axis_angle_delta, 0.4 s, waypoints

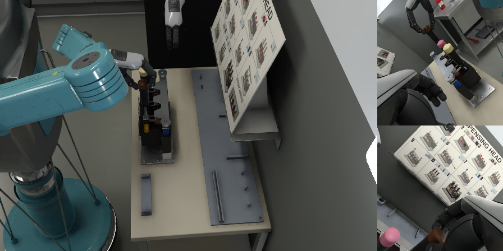R 410 -34 282, 32 -3 -95, 94 -9 32, 21, tips 15 28 124, 24 64 125, 7 64 125. L 508 227 218, 1 0 -100, 0 100 0, 42, tips 15 -18 124, 24 -75 126, 7 -75 125. Base. Camera 447 -846 1075, 7 64 -77, 100 -9 2

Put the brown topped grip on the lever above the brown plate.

right position: -0.1 0.0 -0.9; rotation: -0.02 0.98 -0.22 0.3; gripper: 0.6; thumb: 0.2 2.0 -0.6; index: -0.1 -0.8 -0.2; middle: 0.0 -0.9 -0.4
left position: 0.0 0.0 -0.1; rotation: 0.55 0.82 0.19 0.1; gripper: 4.2; thumb: 0.0 0.0 0.0; index: 0.0 0.0 0.0; middle: 0.0 0.0 0.0
base: 0.0 0.0 0.0
